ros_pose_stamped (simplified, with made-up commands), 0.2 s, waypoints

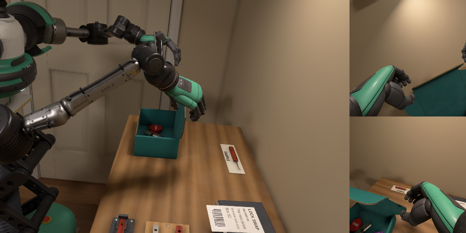R 635 -160 214, 1 55 -84, 100 0 1, 30, tips 15 24 124, 21 69 125, 4 70 126, -13 70 122, -28 72 109. L 585 98 257, 54 -25 -81, -84 -3 -55, 30, tips 15 -24 124, 21 -69 126, 4 -70 125, -12 -70 122, -27 -71 110. Base. Camera 567 -893 532, 5 90 -43, 99 0 12
right_pose: {position: {x: 0.6347, y: -0.1598, z: 0.2139}, orientation: {x: -0.677, y: -0.678, z: -0.206, w: 0.198}}
right_gripper: {position: 0.0298}
right_thumb: {thumb_x: 0.0152, thumb_y: 0.0245, thumb_z: 0.1244}
right_index: {index_x: 0.0212, index_y: 0.0690, index_z: 0.1253}
right_middle: {middle_x: 0.0037, middle_y: 0.0696, middle_z: 0.1256}
right_ring: {ring_x: -0.0126, ring_y: 0.0700, ring_z: 0.1218}
right_little: {little_x: -0.0279, little_y: 0.0717, little_z: 0.1094}
left_pose: {position: {x: 0.5848, y: 0.0978, z: 0.2573}, orientation: {x: -0.658, y: 0.686, z: -0.288, w: 0.114}}
left_gripper: {position: 0.0302}
left_thumb: {thumb_x: 0.0146, thumb_y: -0.0244, thumb_z: 0.1243}
left_index: {index_x: 0.0208, index_y: -0.0693, index_z: 0.1258}
left_middle: {middle_x: 0.0035, middle_y: -0.0697, middle_z: 0.1251}
left_ring: {ring_x: -0.0124, ring_y: -0.0700, ring_z: 0.1219}
left_little: {little_x: -0.0274, little_y: -0.0713, little_z: 0.1096}
base: {forward: 0.0000, left: 0.0000, turn_left: 0.000}

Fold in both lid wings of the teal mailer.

right_pose: {position: {x: 0.6359, y: -0.1605, z: 0.2143}, orientation: {x: -0.677, y: -0.678, z: -0.206, w: 0.198}}
right_gripper: {position: 0.0295}
right_thumb: {thumb_x: 0.0151, thumb_y: 0.0241, thumb_z: 0.1246}
right_index: {index_x: 0.0212, index_y: 0.0694, index_z: 0.1260}
right_middle: {middle_x: 0.0036, middle_y: 0.0696, middle_z: 0.1259}
right_ring: {ring_x: -0.0127, ring_y: 0.0704, ring_z: 0.1218}
right_little: {little_x: -0.0277, little_y: 0.0714, little_z: 0.1094}
left_pose: {position: {x: 0.5944, y: 0.1126, z: 0.2433}, orientation: {x: -0.672, y: 0.693, z: -0.261, w: 0.008}}
left_gripper: {position: 0.0299}
left_thumb: {thumb_x: 0.0146, thumb_y: -0.0241, thumb_z: 0.1243}
left_index: {index_x: 0.0208, index_y: -0.0695, index_z: 0.1248}
left_middle: {middle_x: 0.0035, middle_y: -0.0689, middle_z: 0.1249}
left_ring: {ring_x: -0.0121, ring_y: -0.0698, ring_z: 0.1220}
left_little: {little_x: -0.0275, little_y: -0.0714, little_z: 0.1097}
base: {forward: 0.0005, left: -0.0001, turn_left: 0.000}
